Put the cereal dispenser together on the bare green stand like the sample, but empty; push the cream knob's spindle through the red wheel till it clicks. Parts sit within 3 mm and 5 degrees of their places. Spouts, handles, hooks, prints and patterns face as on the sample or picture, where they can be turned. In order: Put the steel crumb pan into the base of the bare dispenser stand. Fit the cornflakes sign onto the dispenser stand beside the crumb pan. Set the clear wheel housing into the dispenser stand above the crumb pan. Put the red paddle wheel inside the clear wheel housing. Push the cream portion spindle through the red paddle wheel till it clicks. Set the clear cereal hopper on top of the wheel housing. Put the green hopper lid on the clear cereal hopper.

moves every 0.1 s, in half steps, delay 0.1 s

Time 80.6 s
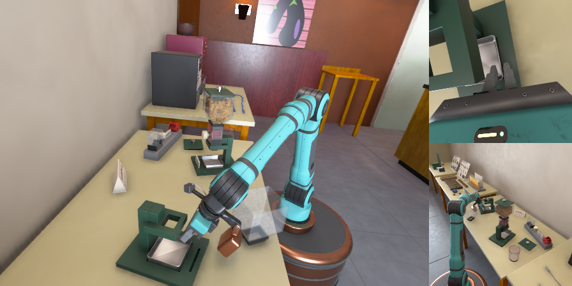C524 R491635381453588509528505596015

R545440470484536484500
R545430491480540482510
R543414531478540481500
R538404566476536483500
R528402595477532484500
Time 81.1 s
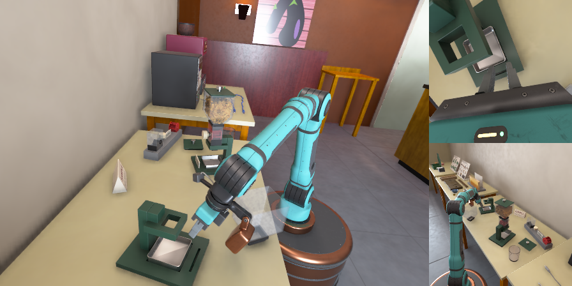C524 R499623378465593508550512586025

R517406610478528486500
R503414621480526489500
R492424627482524491500
R483432631483524490500
R472438633484522491500
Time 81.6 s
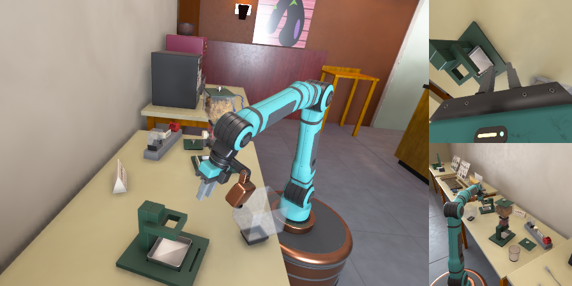C524 R500606400473596500566518573025

R464446636484522491500
R457452636486520493500
R455456637488520493500
R453460636488518493500
R450460636488518493500
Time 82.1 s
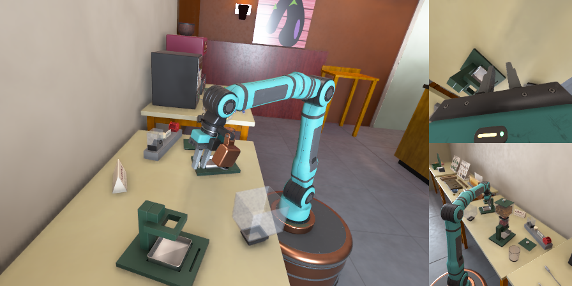C524 R493597425479597494576521561025

R448462637488518493500
R448464637488520493500
R451464638487520492500
R454464638487520492500
R457464639487520492500
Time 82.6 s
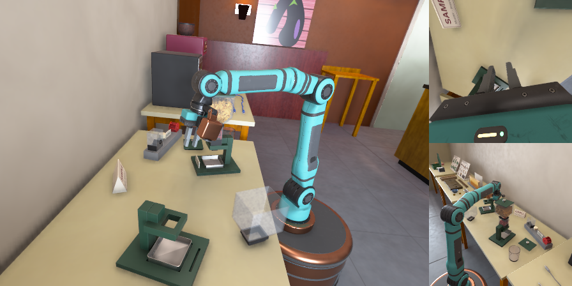C524 R483590451482598487584521549025

R458464640487520492500
R458466640487520492500
R459472642487520492500
R459480642486520490500
R462488642486520490500
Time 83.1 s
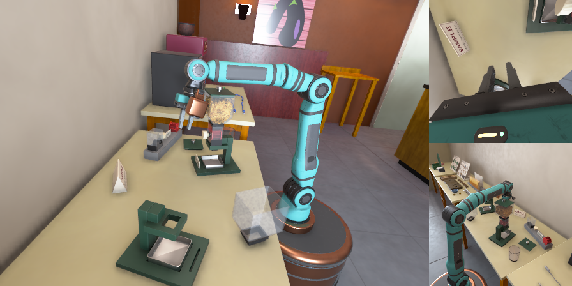C524 R474584478486597480591520535025

R462496642484520491500
R460510641484522491500
R459522639484522491500
R460534636486522493500
R460544634486522493500
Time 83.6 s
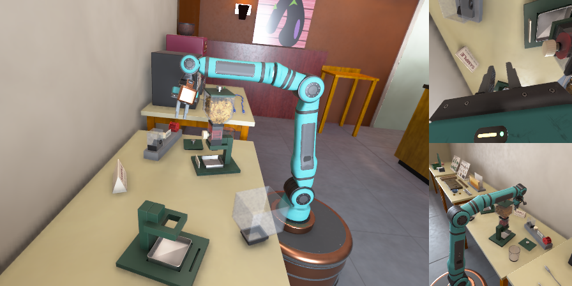C524 R466585505489595471596517520025

R461554631484522494500
R460562626484520494500
R461566624484520494500
R461570621484520491500
R461570621484520491500
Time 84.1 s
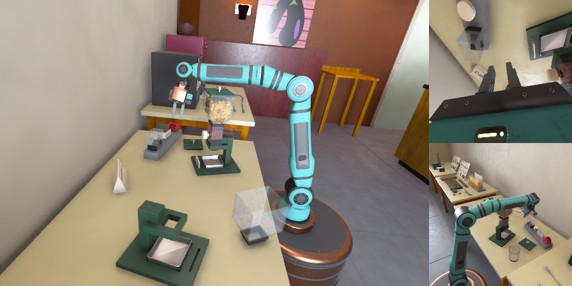C524 R458597530489592462599514505025

R461570621484520491500
R460568622484520491500
R460566622483520490500
R461562621483520490500
R464556617484518491500
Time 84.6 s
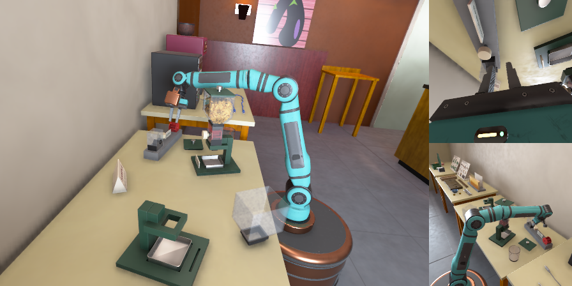C524 R450610554489588454599507490025

R470546605487516492500
R476536589488514493500
R482528563491510494500
R487522538
hold
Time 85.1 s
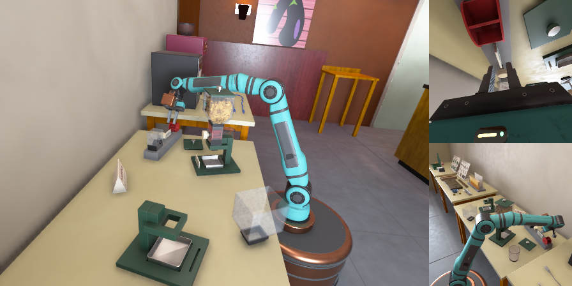C524 R445619572489584447598501480025

R499506506500502500500
hold
hold
hold
R502496499
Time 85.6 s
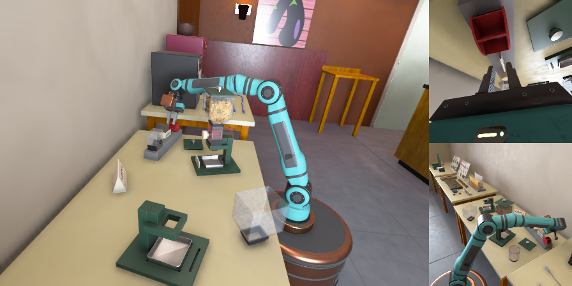C524 R444620574488584447598500479025

hold
R501496497
R502496496
hold
R502496496
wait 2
R503502493
R503508491
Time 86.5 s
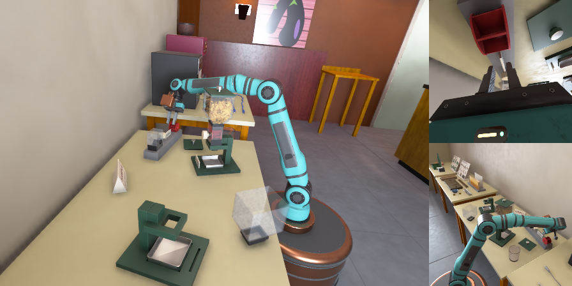C524 R444620573488584447598500479025

R503520483
R501528477499500498500
R499534474
R499534474
R500528478
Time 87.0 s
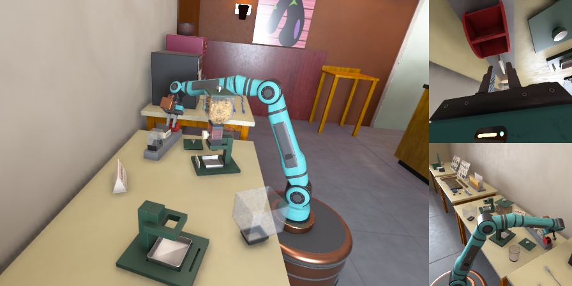C524 R444625570489584446598499479025

R500518483
R500510490
hold
hold
R501498497501500502475
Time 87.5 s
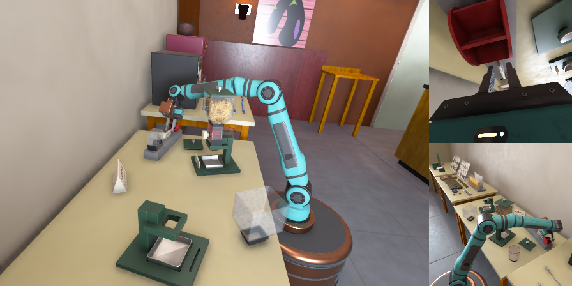C524 R444629568489584446598499479025

hold
hold
hold
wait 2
R503488498
R503476498
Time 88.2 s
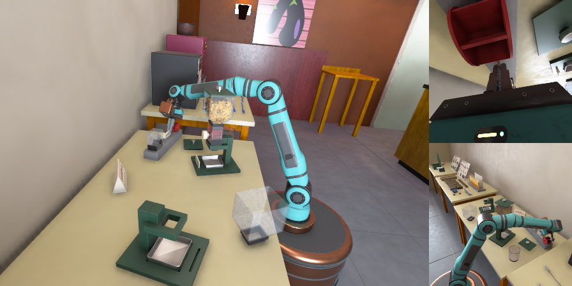C524 R443629567489584447598500479004

R504456499
R509440499502500499500
R527422496506500498500
R546410486509498496500
R557408456512498497500
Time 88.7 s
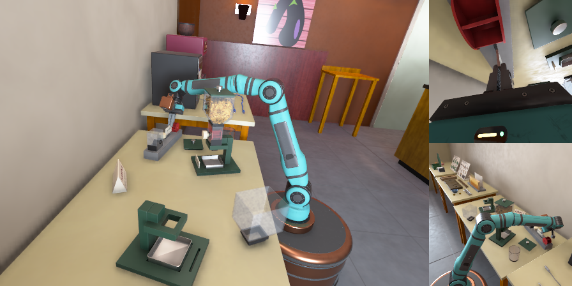C524 R446618567489585448598500479004

R556414423512498497500
R547422391512498497500
R538426375511498498500
R530430366
R528430364506500498500
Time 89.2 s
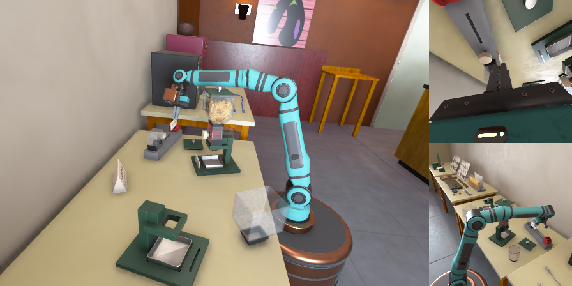C524 R455603548492589455598499481004

R529432362504500499500
R532432362504500499500
R532434362
R533438361503500501500
R534440358
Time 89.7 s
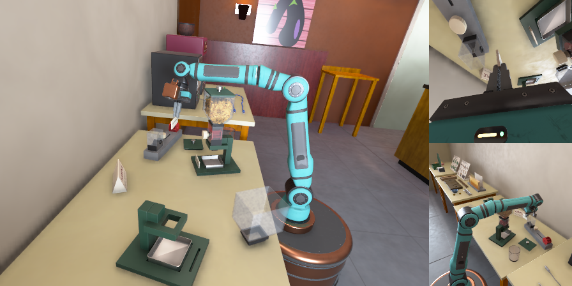C524 R460591522492590458598499480004

R534444358503498501500
R536450357
R536456354
R538464353500500500500
R539472352
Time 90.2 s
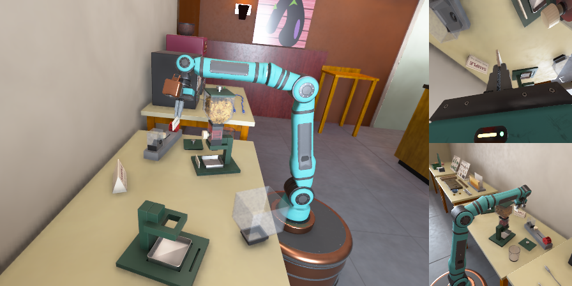C524 R466582494493591460598499481004

R539480352
R541492351
R542504353
R545516353
R547528356
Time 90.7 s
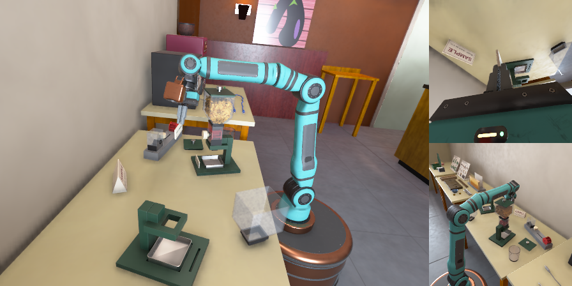C524 R474581466493591460598499481004

R548540361496500501500
R550548364
R551554366494502502500
R551560369
R553564372494502502500
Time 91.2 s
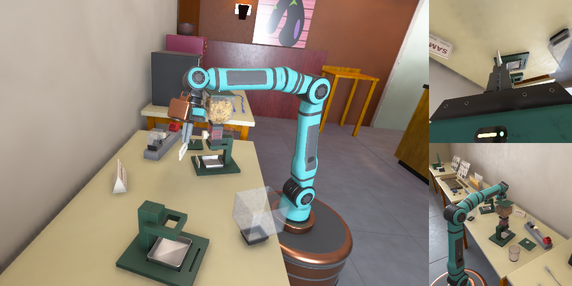C524 R483590439492591458598500480004

R554568373494502502500
R555570375494502502500
R555570375494504502500
R555570375493504500500
R554570376491504501500
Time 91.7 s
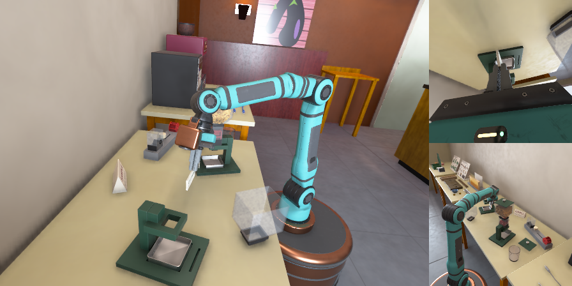C524 R492604414490589456598500478004

R552570375491504501500
R548570375491504501500
R541572373491504501500
R530572373489504502500
R518570377491504504500
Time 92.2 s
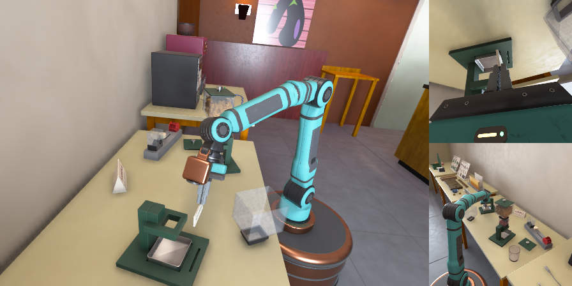C524 R501618389488587451597499475004

R506562392492504503500
R497554410492504503500
R495542436
R495530460
R498518479
